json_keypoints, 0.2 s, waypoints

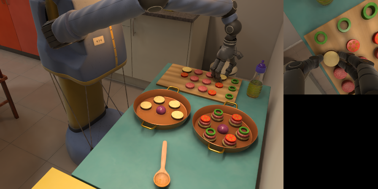R 765 257 35, 0 0 -100, -34 -94 0, 44, tips 0 -34 176, 15 33 178, -15 34 178. Base. Camera 1136 -894 729, -51 63 -59, 78 62 0
{"arm": {"points": [765.5, 257.6, 154.8, 776.3, 287.8, 34.8, 754.4, 227.1, 34.9], "thumb": [0.0, -33.7, 176.2], "index": [15.2, 32.6, 177.9], "middle": [-15.2, 34.0, 178.1]}, "base": [0.0, 0.0, 0.000]}

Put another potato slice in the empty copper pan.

{"arm": {"points": [765.2, 256.7, 175.5, 773.8, 279.7, 55.5, 756.2, 233.5, 55.5], "thumb": [0.0, -26.4, 174.5], "index": [15.2, 27.7, 177.0], "middle": [-15.2, 28.1, 177.1]}}
